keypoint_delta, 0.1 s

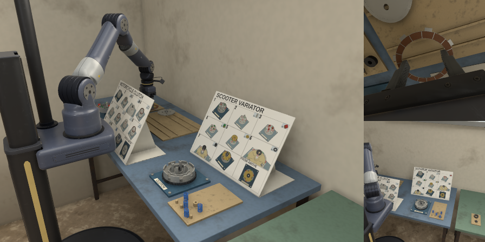R -200 543 1618, 0 100 0, 52 0 -85, 65. Base. Camera 639, -1 37 93, 100 2 0

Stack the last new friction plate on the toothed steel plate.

R524485456497500503502500495 B500500500
